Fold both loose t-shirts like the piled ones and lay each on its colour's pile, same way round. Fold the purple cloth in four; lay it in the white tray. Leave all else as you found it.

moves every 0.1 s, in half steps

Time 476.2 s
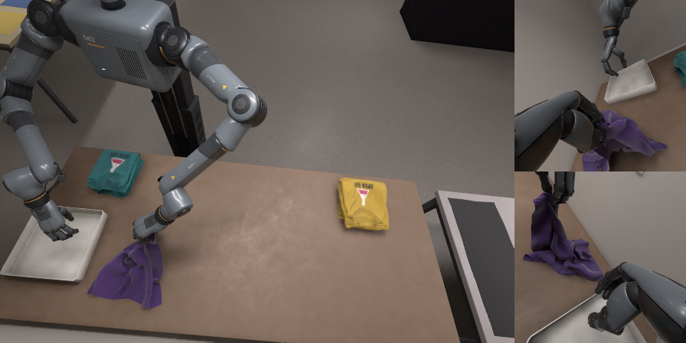C561 R347728316499600507542507409035t516521624i526572625m506573625r485573621e300663415 L422720307484598492589517542000t517455620i525441624m506442623r487446621e503624368

hold
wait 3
R500498500 L500498500
R500490500e500490500 L500488500e502492502
R500474500e500474500 L500472500e502476502
R500458502e500460500 L500458502e500462500
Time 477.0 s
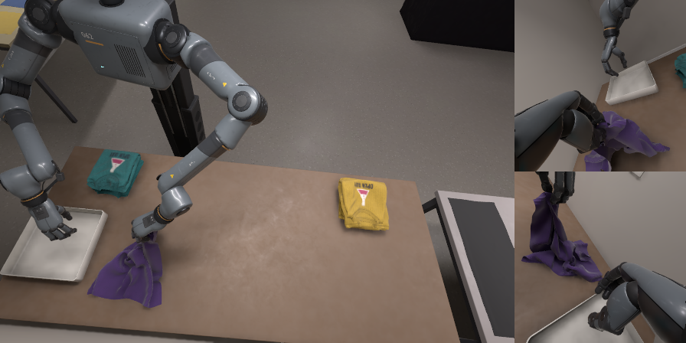C561 R347725316499600507542507409035t516521624i526572625m506573625r485573621e299660415 L422717307484598492589517542000t517455620i525441624m506442623r487446621e503621369

R500448502e498454500 L500448502e502452500
R500448502e498454500 L500448502e502454502
R500452500e498456500 L500454500e500456500
R498458500e500458500 L500458500e500458500
R498460500e500458500 L500460498e500460500
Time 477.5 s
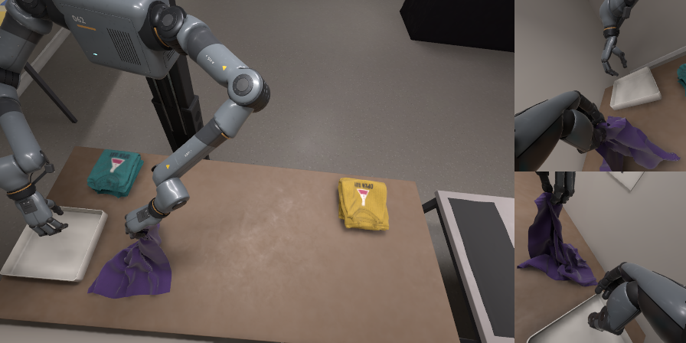C561 R347711316499600507542507409035t516521624i526572625m506573625r485573621e299648415 L422703307484598492589517542000t517455620i525441624m506442623r487446621e503609369

R500470500e504462500 L500470500e496464498
R500484500e504476498 L498484502e496478496
hold
hold
hold
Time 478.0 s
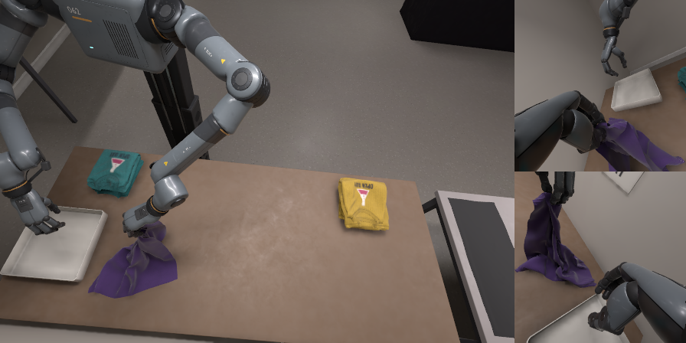C561 R347708316499600507542507409035t516521624i526572625m506573625r485573621e300643415 L421700307484598492589517542000t517455620i525441624m506442623r487446621e503604368

hold
hold
hold
hold
hold
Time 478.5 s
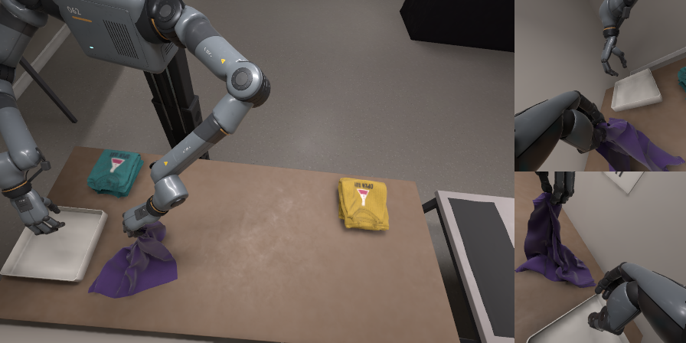C561 R347708316499600507542507409035t516521624i526572625m506573625r485573621e299643415 L421700307484598492589517542000t517455620i525441624m506442623r487446621e503604368

hold
hold
R493498509 L498484500500498502500
R484498518498500500500 L494466499500496504500
R472496529496502500500 L488446501497494506500
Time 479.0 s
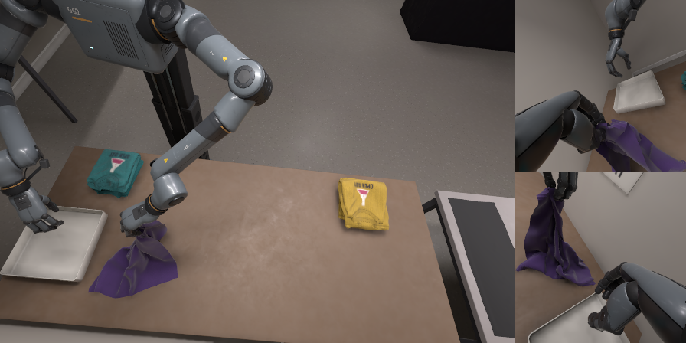C561 R345708319499600506542506409035t516521624i526572625m506573625r485573621e298643417 L421695306483598492588519544000t517455620i525441624m506442623r487446621e504603369

R466494536496502500500 L484432502495492505500
R463494538496502500500 L483426504495492507500
R466496536496502500500 L484428502495492507500
R468496534496502500500 L484428500495492507500
R468496534496500500500 L484428500497492508500
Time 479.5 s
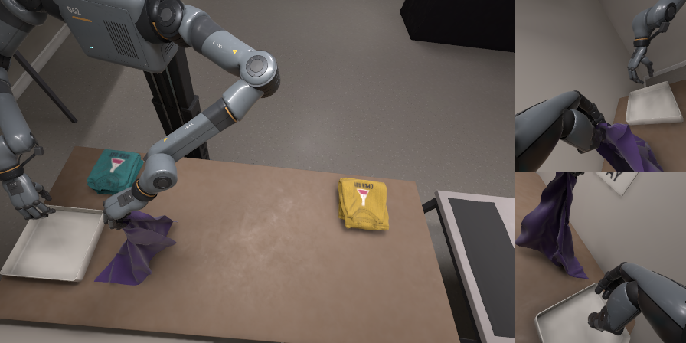C561 R337706327500600502540502408035t516521624i526572625m506573625r485573621e290641429 L416678307478597487583526549000t517455620i525441624m506442623r487446621e510602376

R470494535496500500500 L484430502497492508500
R472494535496502500500 L481430504495492507500
R474494535 L481430504495492507500
R474492535498502500500 L481428504495492509500
R474494533496502500500 L483428504493492509500
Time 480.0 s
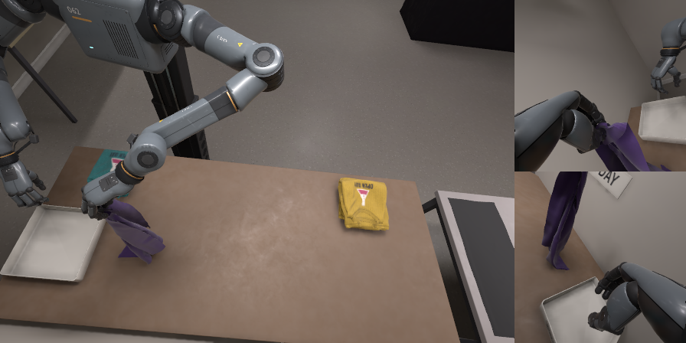C561 R329704338500600498539498408035t516521624i526572625m506573625r485573621e285638440 L410657307472594480577535554000t517455620i525441624m506442623r487446621e513600380

R476496531496502498500 L483430504493494507500
R476494531498502498500 L481430504493494507500
R476492531498502498500 L479430506493494507500
R476492531498502500500 L481432508495492507500
R478494532496502500500 L481430508495492509500
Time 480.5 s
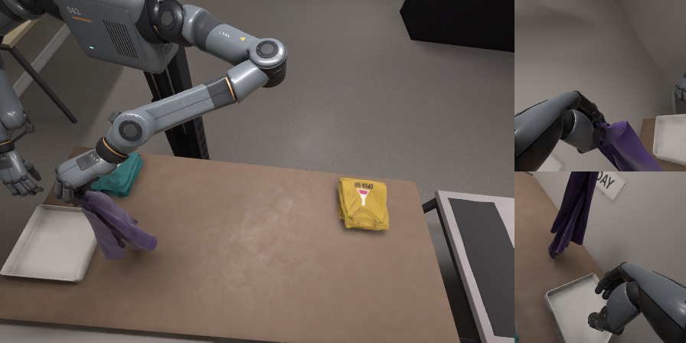C561 R322703346501600495537495407035t516521624i526572625m506573625r485573621e281633450 L405638308467590473570543557000t517455620i525441624m506442623r487446621e514598382

R480494532 L481430508493494509500
R480492532498502498500 L481430508493494507500
R482492532496502498500 L481430508493492507500e495486495
R482494530 L481432510493494507500
R487496525498502500500 L485444508495494505500
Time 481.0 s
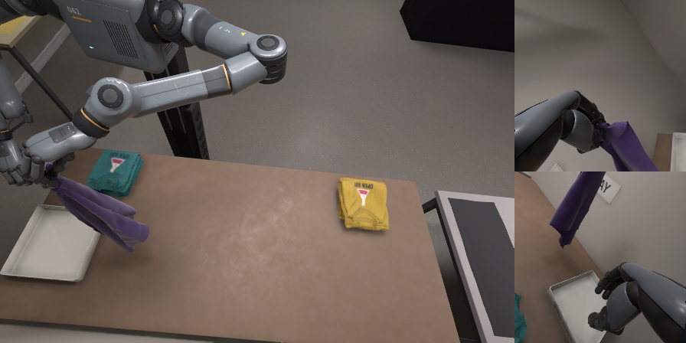C561 R317701354503600492535492407035t516521624i526572625m506573625r485573621e279626460 L400619310462586465563551558000t517455620i525441624m506442623r487446621e514595382

R492496515 L489462505497496506500
R497498508 L494480503
hold
hold
L500500498
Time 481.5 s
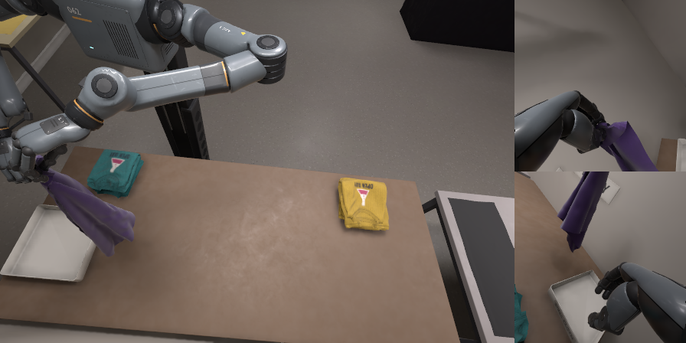C561 R317700356503600492535492407035t516521624i526572625m506573625r485573621e279625462 L399615311461585464562553558000t517455620i525441624m506442623r487446621e513595381

hold
hold
hold
hold
B500500506
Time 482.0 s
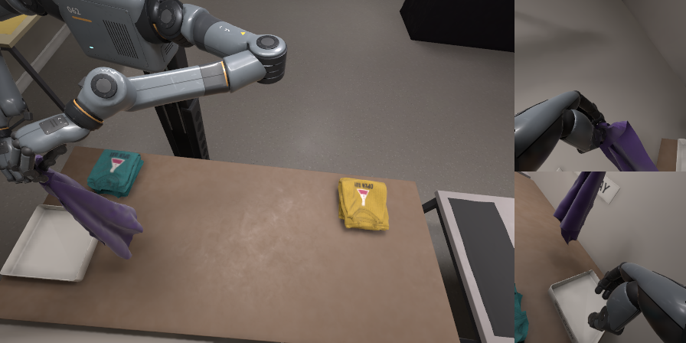C561 R317700356503600492535492407035t516521624i526572625m506573625r485573621e279625462 L398615311461585464562553558000t517455620i525441624m506442623r487446621e513595381

B500500517
B500500531
L504500500 B500500543
R504498498 L506500501 B500500552
L506500501500498500500 B500500560
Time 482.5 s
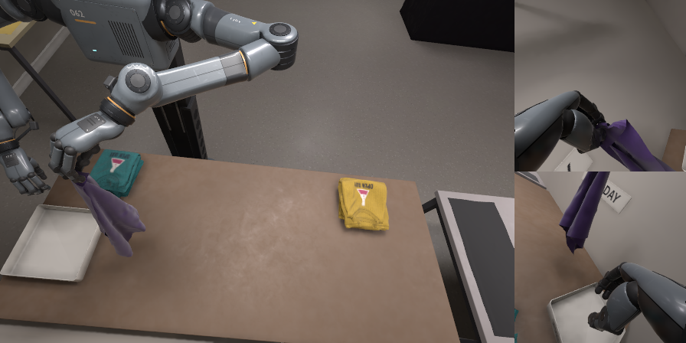C561 R332700344504600492547491412035t516521624i526572625m506573625r485573621e279625446 L419615311467585459553553566000t517455620i525441624m506442623r487446621e522595395

L504498500 B500500567
R502500500 L502498502 B499500573
B499500577
B499500579
B499500580
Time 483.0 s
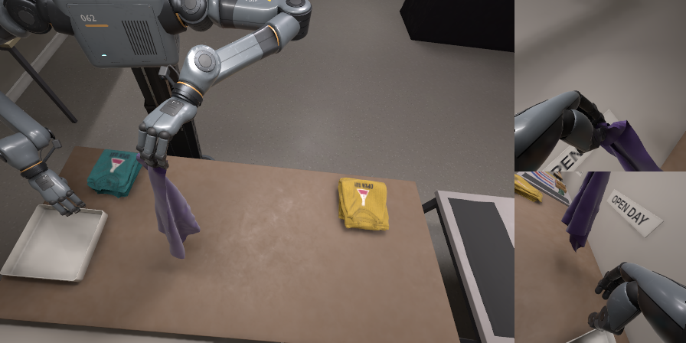C561 R366700328506600494570492429035t516521624i526572625m506573625r485573621e286625412 L459615321480585451532553579000t517455620i525441624m506442623r487446621e534594428

L502500500 B499500578
B499500575
B499500570
R498500502500500498500 B499500562
B500500554
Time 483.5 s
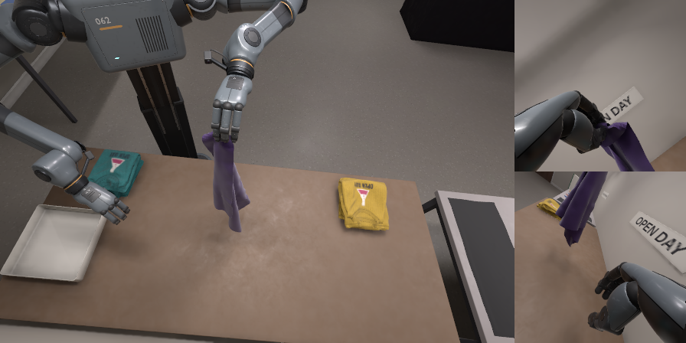C561 R398700322507600495585491448035t516521624i526572625m506573625r485573621e302625382 L490615337492585448512553584000t517455620i525441624m506442623r487446621e537594464

B500500544
R498500498 B499500534
L496500498 B499500523
R496500500 B499500511
L496498498
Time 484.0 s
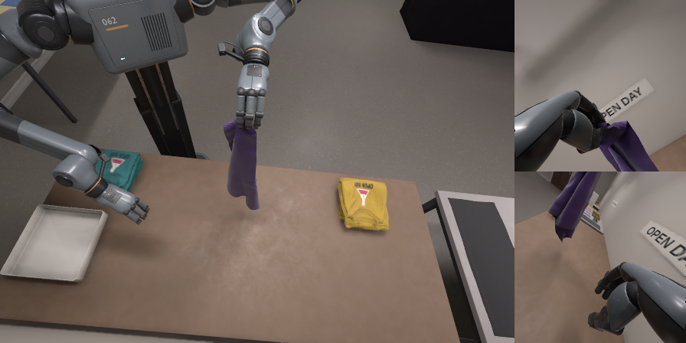C561 R413700322508600496590491458035t516521624i526572625m506573625r485573621e311625371 L503615348498585447502553585000t517455620i525441624m506442623r487446621e535595479

R496500500 L496498498
hold
hold
hold
hold
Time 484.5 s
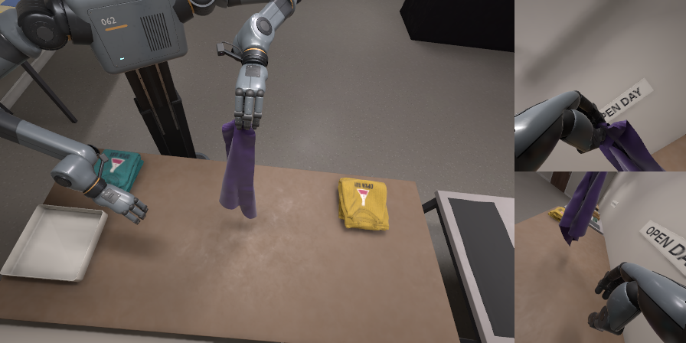C561 R412700322508600496590491457035t516521624i526572625m506573625r485573621e311625372 L502615347498585447503553585000t517455620i525441624m506442623r487446621e535595478

hold
hold
hold
hold
hold
